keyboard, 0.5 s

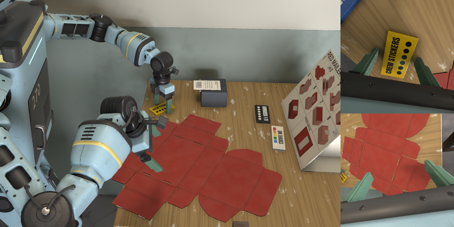R -47 711 827, 41 87 27, 6 28 -96, 110. L -43 900 1334, -1 100 1, 59 1 -81, 77. Base. Camera 917, -1 58 82, 100 1 0

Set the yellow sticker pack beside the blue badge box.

L> f9
